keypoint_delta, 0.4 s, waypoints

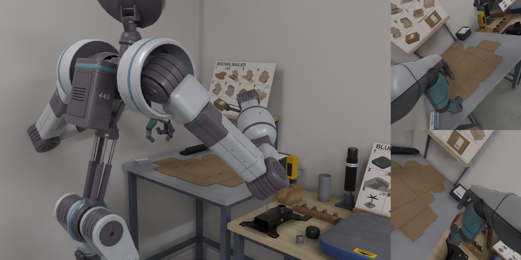R 260 445 1789, 0 100 2, 50 -2 87, 32, tips 24 21 137, 24 94 139, 8 54 93. L -173 456 1938, -1 100 2, -88 0 -47, 38, tips 22 -18 143, 23 -98 145, 8 -55 93. Base. Camera 637, 0 21 98, 100 0 0

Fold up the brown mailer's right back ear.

R487551572519502512468496516t500501501m500500500 L577541545497501537519498478t500500500i500500500m500500500 B500500500
